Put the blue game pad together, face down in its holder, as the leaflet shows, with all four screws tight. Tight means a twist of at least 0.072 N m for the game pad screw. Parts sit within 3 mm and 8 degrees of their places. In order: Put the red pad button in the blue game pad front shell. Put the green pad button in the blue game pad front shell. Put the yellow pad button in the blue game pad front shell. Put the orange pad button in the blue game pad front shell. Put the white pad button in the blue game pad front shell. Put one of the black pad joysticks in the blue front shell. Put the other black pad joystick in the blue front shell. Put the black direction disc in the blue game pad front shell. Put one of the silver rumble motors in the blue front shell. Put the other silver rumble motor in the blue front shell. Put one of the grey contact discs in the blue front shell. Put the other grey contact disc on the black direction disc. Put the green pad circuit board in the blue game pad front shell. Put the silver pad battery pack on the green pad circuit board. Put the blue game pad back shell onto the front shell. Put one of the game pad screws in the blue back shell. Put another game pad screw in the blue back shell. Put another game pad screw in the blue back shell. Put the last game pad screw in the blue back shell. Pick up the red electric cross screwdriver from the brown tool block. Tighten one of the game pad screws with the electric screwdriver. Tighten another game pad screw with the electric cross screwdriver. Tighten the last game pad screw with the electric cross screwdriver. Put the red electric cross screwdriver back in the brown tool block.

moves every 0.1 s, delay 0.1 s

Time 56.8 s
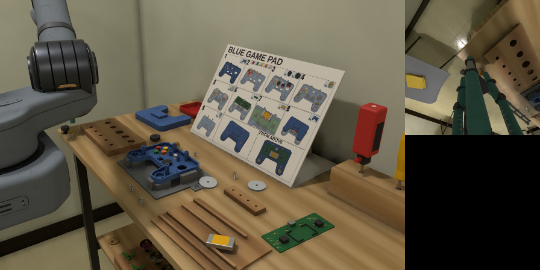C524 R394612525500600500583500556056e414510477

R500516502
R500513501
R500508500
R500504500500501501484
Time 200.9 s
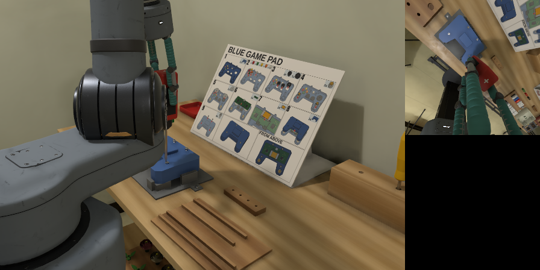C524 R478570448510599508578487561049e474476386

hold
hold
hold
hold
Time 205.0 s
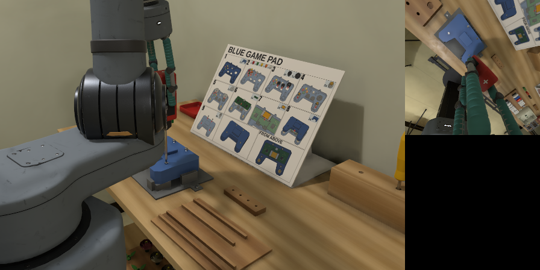C524 R477570447510599508579487560049e473476385

R500505500
R499506500500500501500
R499508500
hold
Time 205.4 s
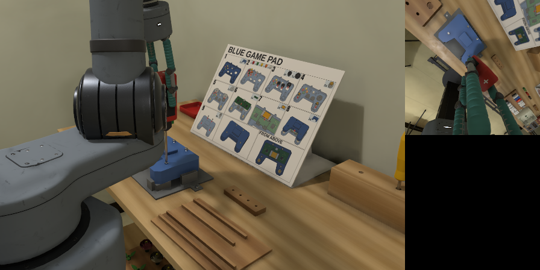C524 R478570447510599509579486560049e473476385

R499508500
hold
hold
hold
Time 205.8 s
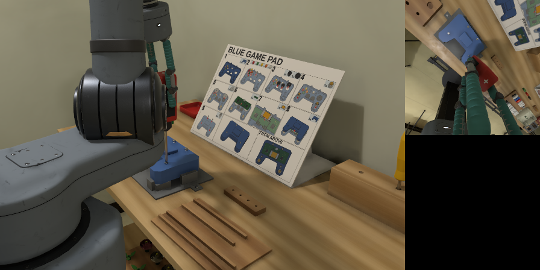C524 R478571447511599509578486560049e473476385

R499508500
hold
hold
hold
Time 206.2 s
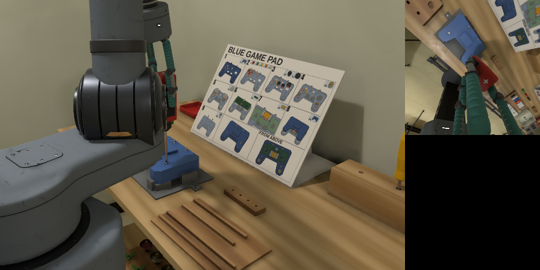C524 R477571447511599510577485562049e473476385

hold
hold
R500509500
hold
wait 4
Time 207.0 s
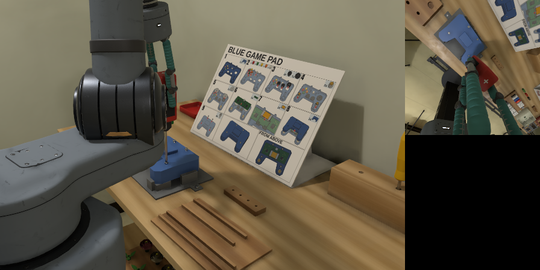C524 R477571447511599510578486561049e473476385

hold
R500510500
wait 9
R499510500
hold
hold
hold
hold
hold
hold
hold
R499508499500498501500
R499507498501496500500
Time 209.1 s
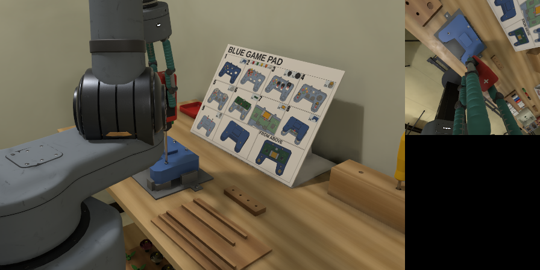C524 R477571447511599510578485561049e473476385

hold
hold
R500506500
hold
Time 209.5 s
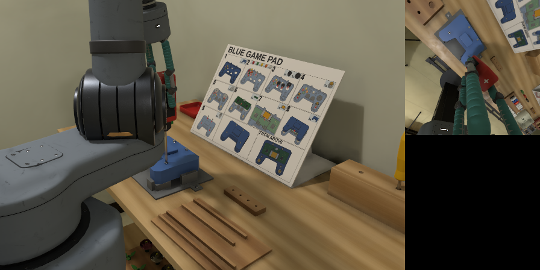C524 R477571447512599511576484563049e473476383

hold
R500493500
R499481501
R494476508500500500500
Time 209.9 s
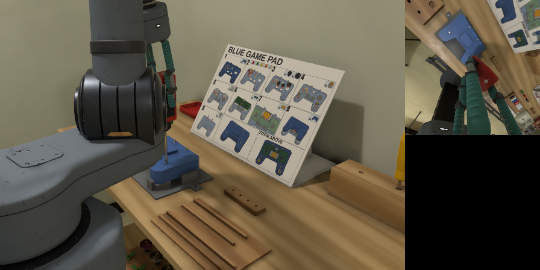C524 R477569447511599511576485563049e474476382

R488482517501501499500
R479491531500503499500
R472497541500504500500
R469501545501504500500
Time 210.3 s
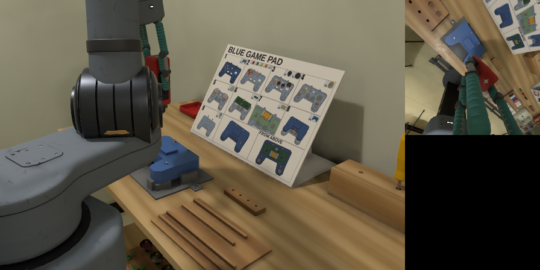C524 R472562454511599510577485562049e470476388

R472504542501503499500
R480509530502502499500
R488513518502501500500
R496508507
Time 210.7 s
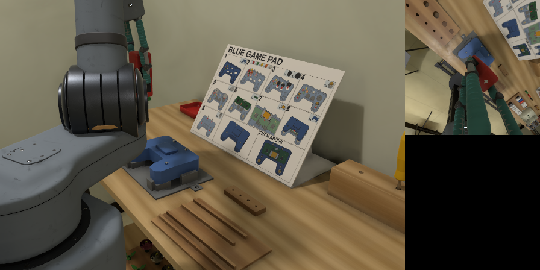C524 R461565471512599509580485558049e462482406

hold
R500499499
hold
hold
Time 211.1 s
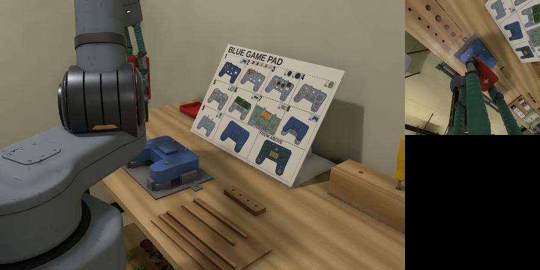C524 R460567472512599510580484557049e461482407

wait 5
R500499500
hold
hold
R500501500
R500503499501500499500
R500504499
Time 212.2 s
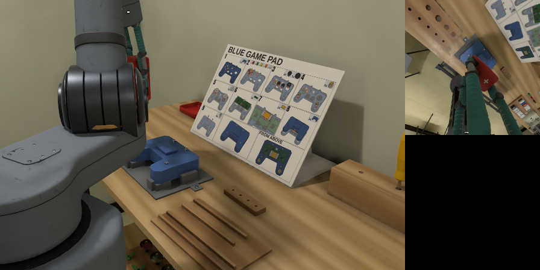C524 R460568473512599510580484557049e461483407

R500503499
R500503500
R500503500
R500504500
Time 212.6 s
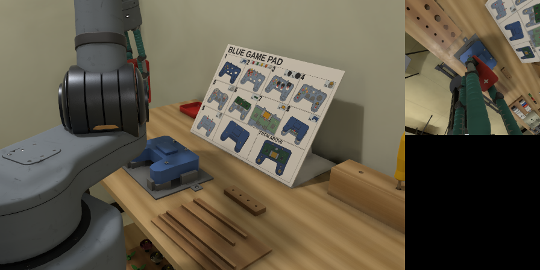C524 R460570472512599511580483557049e461483407

R500505500500500500500
R500507500
R500508500
R501508501499500501500
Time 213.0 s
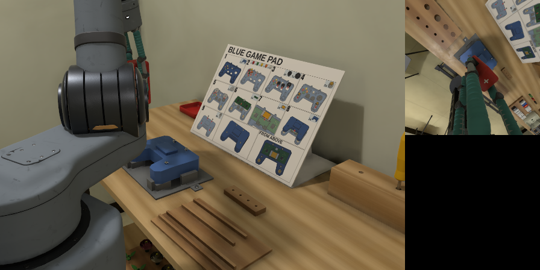C524 R460570472513599511580483557049e461483407

R501508501
hold
R500509500
hold
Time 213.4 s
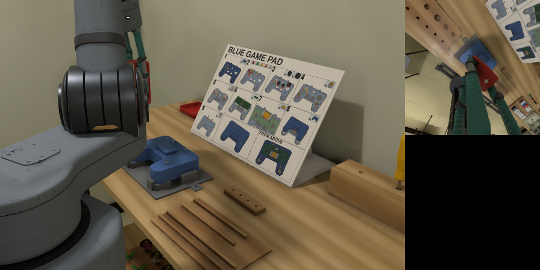C524 R460570472513599511580483557049e461483408

hold
hold
hold
hold
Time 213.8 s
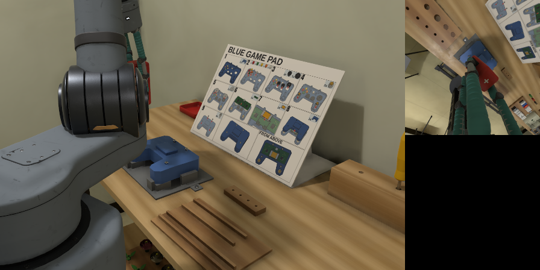C524 R460570472513599511580483557049e461483407

R500508500
hold
hold
hold
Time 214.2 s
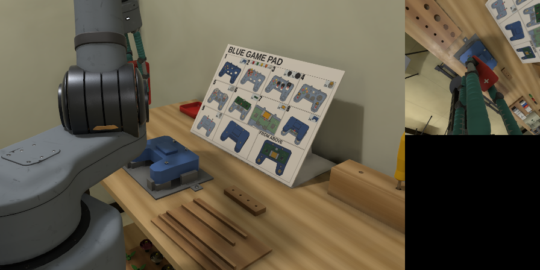C524 R460570472513599512580483557049e461483407

hold
R500508500
hold
hold
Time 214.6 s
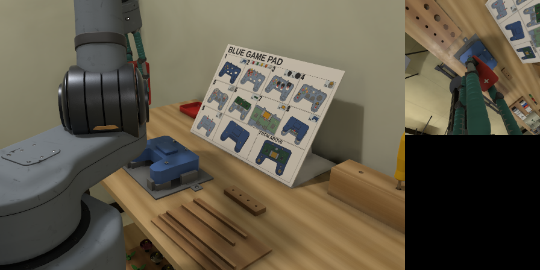C524 R460571472513599512580483557049e461483407

R500508501
hold
R500508500
hold
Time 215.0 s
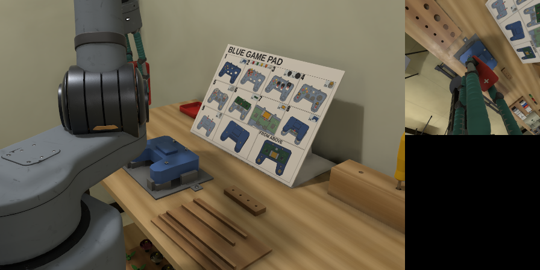C524 R460571472513599511580483557049e461483408

hold
hold
hold
hold
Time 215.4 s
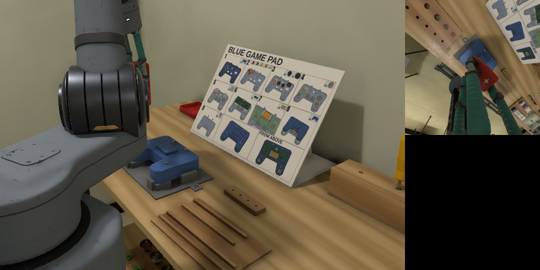C524 R460571472513598512579483559049e461483408

hold
hold
hold
hold
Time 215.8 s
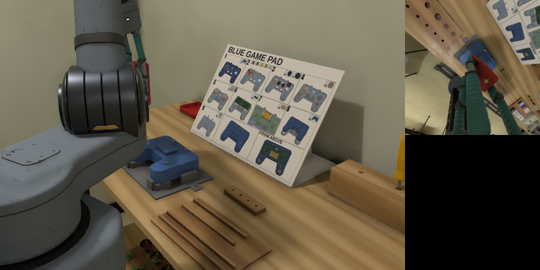C524 R460571472513598512579483559049e461483408

hold
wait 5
R501507501499498501500
R501506502498496501500
R501506502498496501500
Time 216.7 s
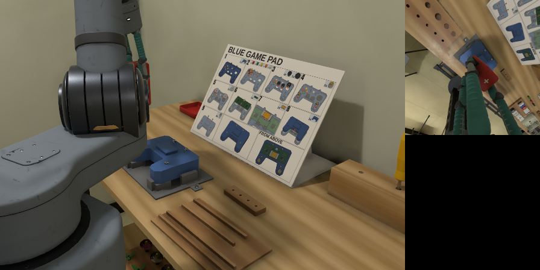C524 R460571472512599511578483561049e461483408

hold
hold
hold
hold
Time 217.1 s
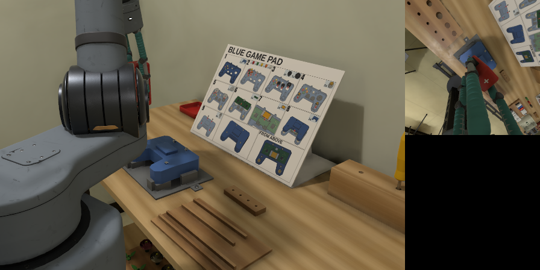C524 R460571473512599511576484562049e462483408

hold
R500493500500500500500
R501481500
R505477501
R512482502500501500500
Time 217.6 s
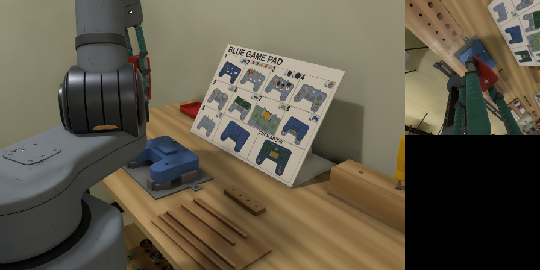C524 R461565473512599511576484562049e462482407

R524490505500502500500
R535496508500503499500
R539501509501503499500
R535505508501503500500
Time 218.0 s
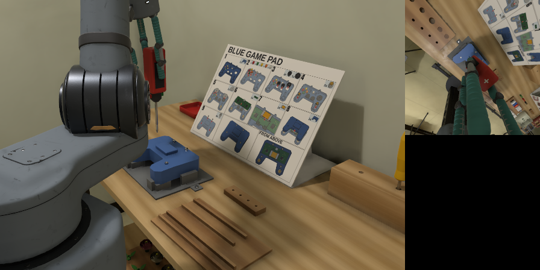C524 R474563476512599510579484560049e467484409

R522510505
R511511503500501499500
R502507500
R500502500
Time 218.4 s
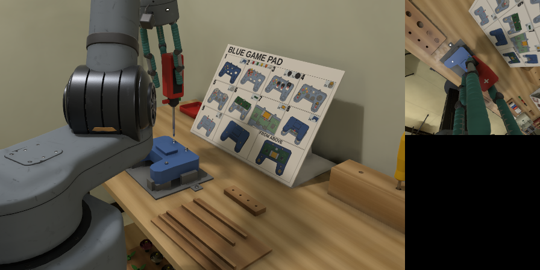C524 R480567477513599509580484558049e470485411

hold
hold
hold
hold
hold
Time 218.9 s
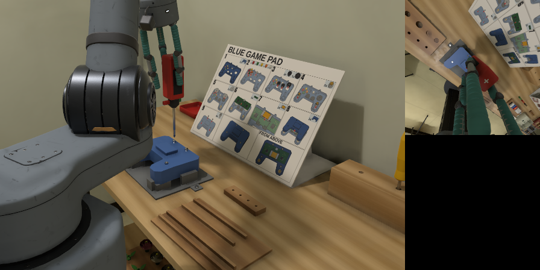C524 R480568477513599510580484558049e470485411

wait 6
R500501498501500500500
R500503497
R500503498501499500500
R500502500
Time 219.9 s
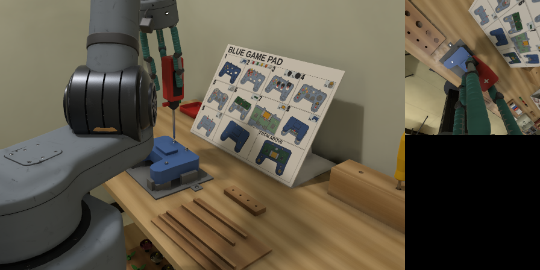C524 R480569476512599510580484558049e471485410

R500503500
R500503500
R500504500
R500505500
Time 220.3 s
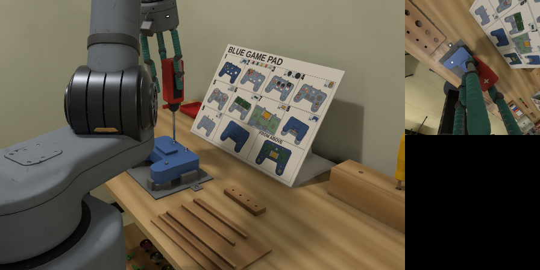C524 R480570476512599511579484559049e471485410

R500506500500500501500
R500507500499500501500
hold
R499508500
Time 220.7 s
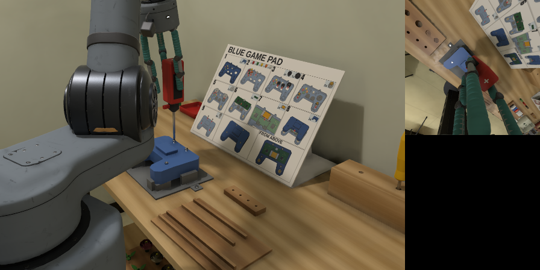C524 R480570476512599511579484559049e471485410

hold
R500508500
hold
hold
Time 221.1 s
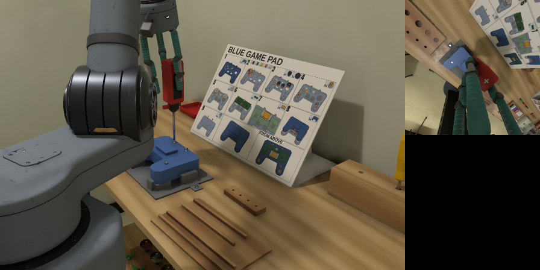C524 R480570476512599511579483559049e471485410

hold
hold
R500508500
hold
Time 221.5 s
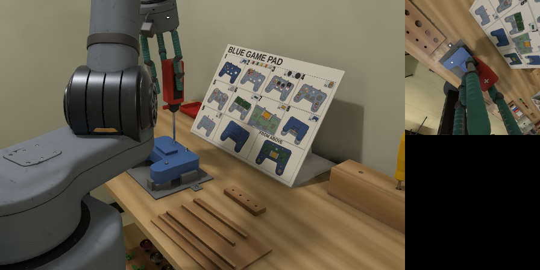C524 R480571476512599511579483559049e471485410

hold
hold
hold
hold
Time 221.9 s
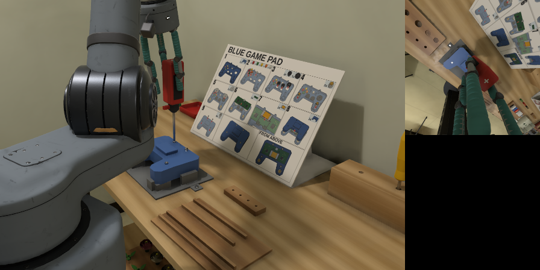C524 R480571476512599511579483559049e471485410

R499508500
hold
hold
hold
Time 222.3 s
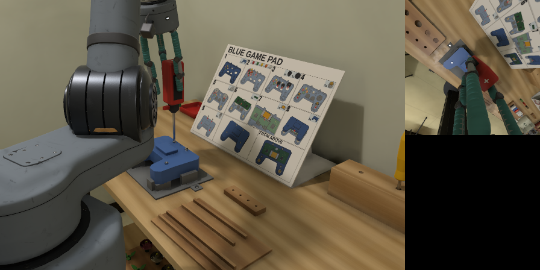C524 R480571476512599511579483559049e471485410

hold
hold
R500508500
hold
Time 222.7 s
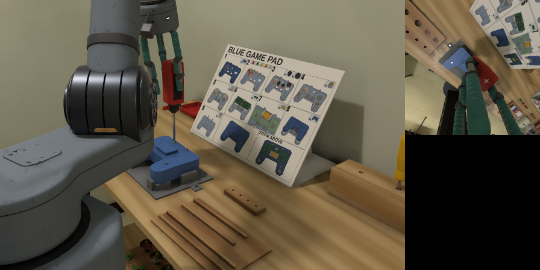C524 R480571476513599511579483559049e471485410

hold
hold
hold
hold
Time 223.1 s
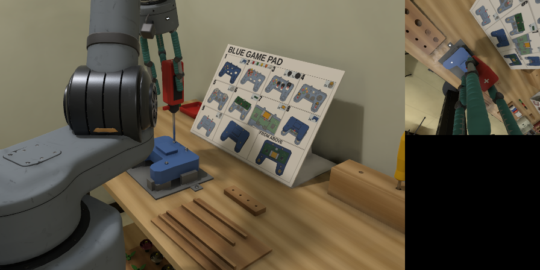C524 R480571476513599512578483560049e471485410

hold
hold
hold
hold
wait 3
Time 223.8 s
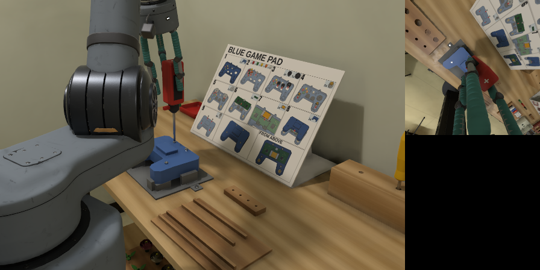C524 R480571476513599512578483560049e471485410

hold
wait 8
R500507500499499501500
R500506501499496501500
R501506501499496501500
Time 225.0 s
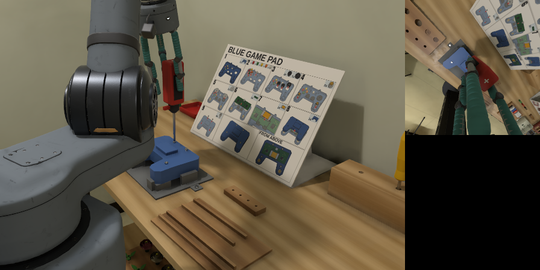C524 R480571476512599512578483561049e471485410

hold
hold
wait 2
R499493501
R500480499500500500500
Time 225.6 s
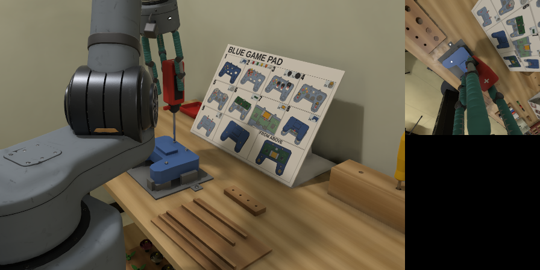C524 R481571477512599511576483563049e471485410

R504475494500501500500
R508482486500502500500
R516493477500503499500
R521502470500503499500
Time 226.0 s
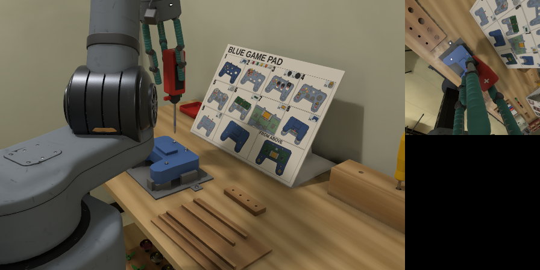C524 R482563474512599511577484562049e472483407

R517509475500503500500
R508512487
R502509497499501500500
hold
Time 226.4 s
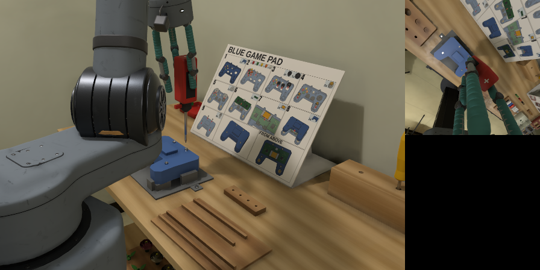C524 R489567464512599511579484559049e476480399

hold
R500499499
hold
hold
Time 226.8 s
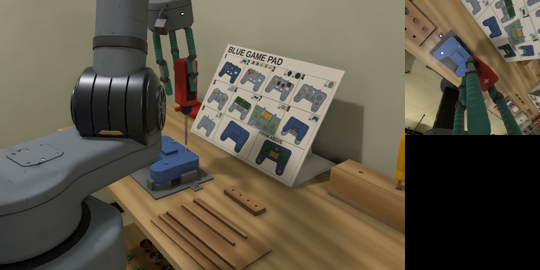C524 R489568465512599510579484559049e476480399

hold
hold
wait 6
R500502499
R500504498
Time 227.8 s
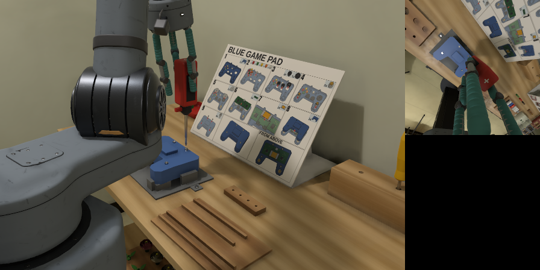C524 R489568464512599510579484559049e476480399

R500504499
R500503499
R500503499
R500503500
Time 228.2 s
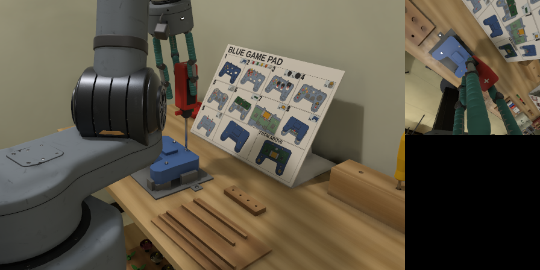C524 R489570464512599511579484559049e476480399

R500505499
R500507500
R500509500499500501500
R500510500
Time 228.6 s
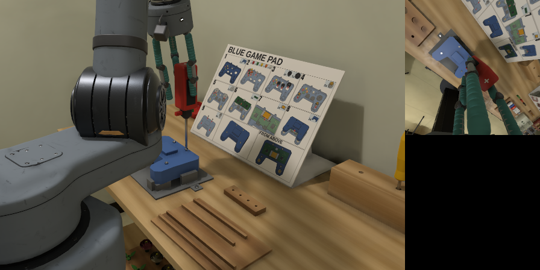C524 R489570464513599512579483559049e476480399

hold
R500510500
hold
hold
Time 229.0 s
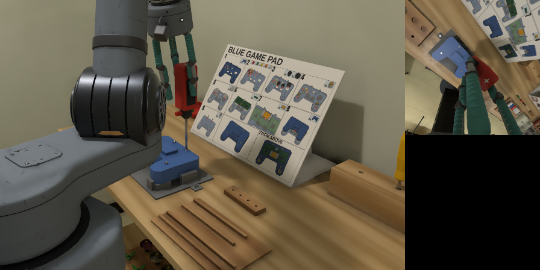C524 R489570464513598512579483559049e476480399

R500511500
hold
hold
hold
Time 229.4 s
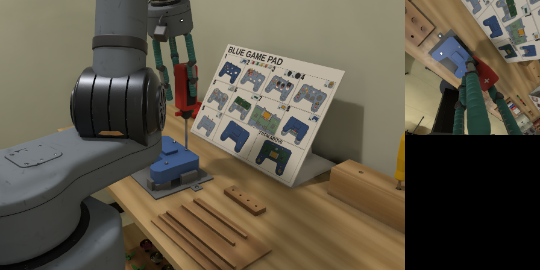C524 R489570464513598512579482559049e476480399

hold
hold
R500510500
R500510500
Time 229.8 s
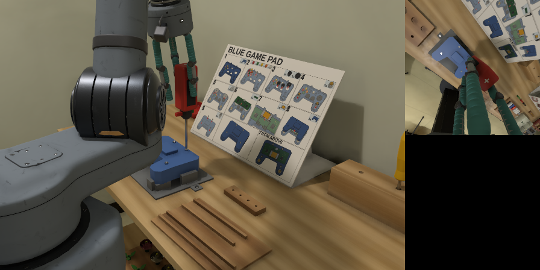C524 R489570464513598512579483559049e476480399

hold
R500510500
hold
R500510500
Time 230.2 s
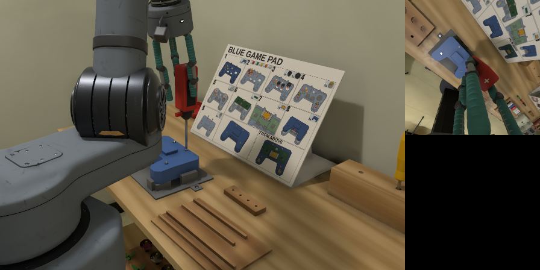C524 R489571464513598512579483559049e476480399

hold
R500510500
hold
hold
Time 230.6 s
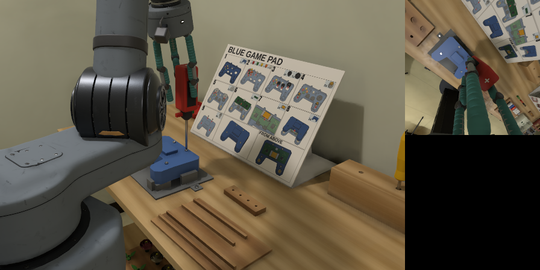C524 R489571464513598512579482559049e476480399

hold
hold
hold
hold
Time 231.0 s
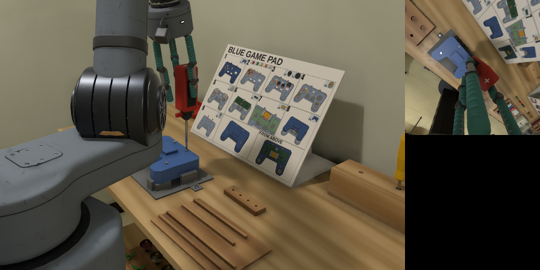C524 R489571464513598512578482560049e476480399

hold
hold
hold
hold
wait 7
